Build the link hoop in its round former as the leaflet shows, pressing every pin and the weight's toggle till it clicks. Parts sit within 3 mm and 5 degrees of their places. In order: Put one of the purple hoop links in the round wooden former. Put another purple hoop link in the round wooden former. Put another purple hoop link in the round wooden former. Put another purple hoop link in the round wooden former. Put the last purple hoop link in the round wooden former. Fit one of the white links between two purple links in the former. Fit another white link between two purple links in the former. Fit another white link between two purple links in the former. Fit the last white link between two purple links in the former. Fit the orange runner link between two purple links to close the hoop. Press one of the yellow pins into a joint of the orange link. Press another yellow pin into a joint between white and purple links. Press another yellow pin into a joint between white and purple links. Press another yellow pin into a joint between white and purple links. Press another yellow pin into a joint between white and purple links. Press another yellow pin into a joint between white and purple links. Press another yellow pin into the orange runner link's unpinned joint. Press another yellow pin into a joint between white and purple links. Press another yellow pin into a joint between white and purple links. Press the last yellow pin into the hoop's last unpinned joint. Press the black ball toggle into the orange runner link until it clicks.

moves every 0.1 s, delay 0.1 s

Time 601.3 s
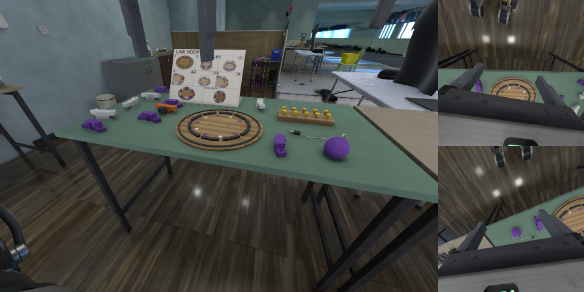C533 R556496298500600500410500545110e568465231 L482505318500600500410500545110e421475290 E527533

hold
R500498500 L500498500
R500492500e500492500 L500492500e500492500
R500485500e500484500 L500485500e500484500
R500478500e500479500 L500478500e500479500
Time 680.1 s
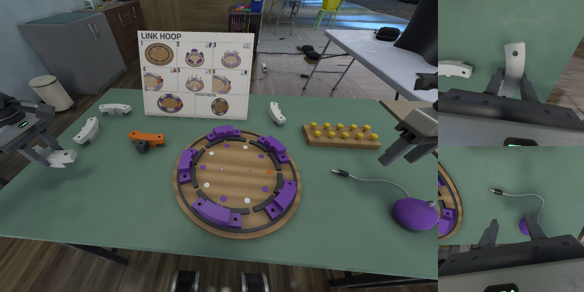C547 R599572308501600500599499512054e629525242 L394583317499600500483500401035e371525248 E502547

L566500495500518499500e509489528
L566500495500518499500
L566501494500518499500
L566500494500518500500
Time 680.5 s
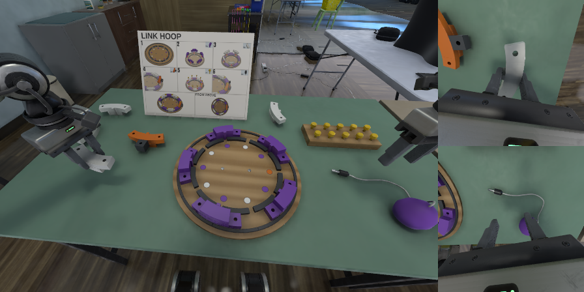C547 R599572308501600500599499512054e629525242 L422582315500600500458500409035e375520260 E502547

L566500493500519500500
L566500492500519499500e534486545
L565500489500518499500
L563499483500518499500
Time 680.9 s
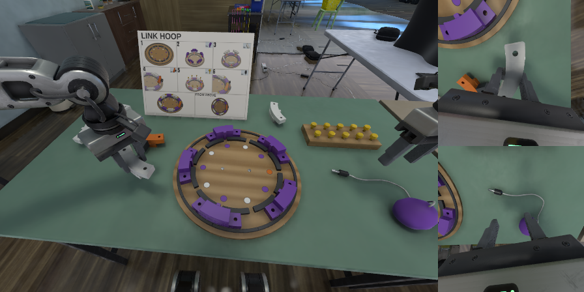C547 R599572308501600500599499512054e629525242 L450583312499600500435499424035e387515279 E502547

L560500478500517499500
L551502478500514499500
L539505480499511499500e534496521
L522510488499507499500e520500512
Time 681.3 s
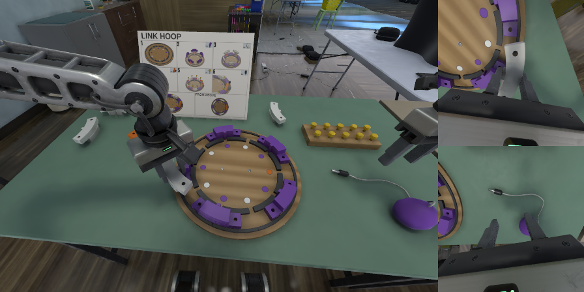C547 R599572308501600500599499512054e629525242 L474583304499600500418500442035e405512295 E502547

L507514496
L500510500
hold
L500500501
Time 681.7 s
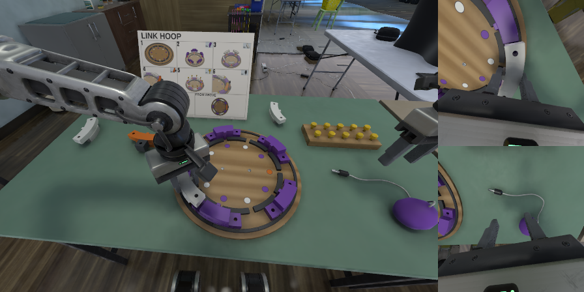C547 R599572308501600500599499513054e629525242 L480587300500600499415500448035e411513298 E502547

hold
hold
hold
L499503500
L499506501501500501500
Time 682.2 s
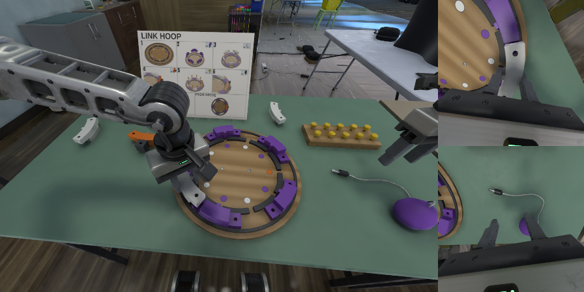C547 R599572308501600500599499512054e629525242 L480588301500600499415500447035e410513299 E502547

L499507501
L500507501
L500508500
L500508500
